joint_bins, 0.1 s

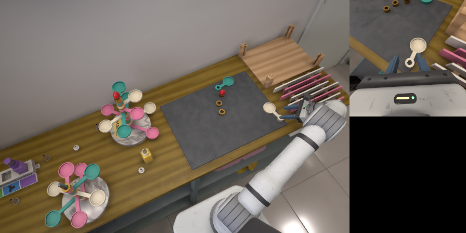R joints 72 61 74 45 71 44, 383 -529 86, 56 44 -70, 62 -79 0, 48. Torso joints 611. Base. Camera 33 199 1193, 46 -17 -87, -42 -91 -5

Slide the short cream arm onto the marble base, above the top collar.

128 130 126 128 128 128 112 128 128 128 128
